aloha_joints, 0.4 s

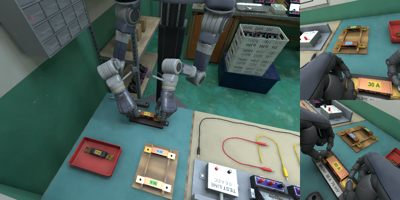R joints 32 26 -44 103 44 -85 3, 460 -59 47, -19 33 -93, 87 50 0, 0, tips 18 35 106, 19 55 109, 6 44 64, -10 42 57, -22 41 53. L joints -24 13 -10 113 -22 -90 64, 462 39 48, 18 -32 -93, -87 -50 0, 0, tips 17 -35 107, 18 -56 109, 6 -44 67, -10 -41 60, -22 -40 54. Torso joints 522. Base. Camera 847 106 633, -62 -17 -77, -25 97 0
[-0.411, 0.225, -0.166, 1.970, -0.378, -1.568, 1.110, 0.00, 0.017, -0.035, 0.107, 0.018, -0.056, 0.109, 0.006, -0.044, 0.067, -0.010, -0.041, 0.060, -0.022, -0.040, 0.054, 0.562, 0.454, -0.768, 1.795, 0.776, -1.480, 0.047, 0.00, 0.018, 0.035, 0.106, 0.019, 0.055, 0.109, 0.006, 0.044, 0.064, -0.010, 0.042, 0.057, -0.022, 0.041, 0.053, 0.522, 0.000, 0.000, 0.000]

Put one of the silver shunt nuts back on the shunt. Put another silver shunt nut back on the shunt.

[-0.410, 0.214, -0.165, 1.961, -0.379, -1.549, 1.115, 0.00, 0.018, -0.037, 0.105, 0.019, -0.053, 0.107, 0.006, -0.044, 0.067, -0.010, -0.041, 0.060, -0.021, -0.040, 0.054, 0.564, 0.445, -0.770, 1.789, 0.771, -1.471, 0.038, 0.00, 0.018, 0.040, 0.104, 0.019, 0.052, 0.107, 0.006, 0.045, 0.064, -0.010, 0.042, 0.057, -0.021, 0.041, 0.053, 0.521, 0.000, 0.000, 0.000]
